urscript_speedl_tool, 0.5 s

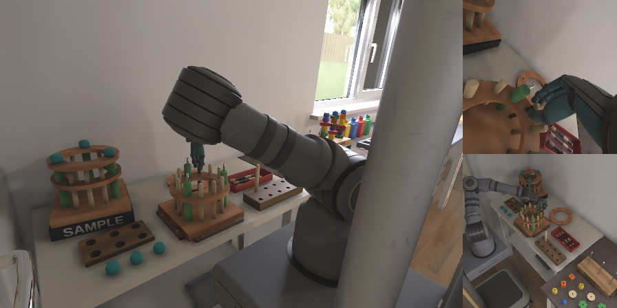R -93 309 739, 1 100 0, -48 0 88, 13, tips 13 25 104, 20 50 106, 5 52 105. Base. Camera 442, 1 34 94, 100 -3 0

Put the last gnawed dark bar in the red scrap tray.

speedl(in_tool([0.000, -0.001, 0.002, 0.00, 0.00, 0.00]), a=5)
rq_move(255)
set_thumb([0.000, 0.007, 0.000])
set_index([0.001, -0.009, 0.000])
set_middle([0.000, -0.006, -0.001])
set_base([0.000, 0.000, 0.000])
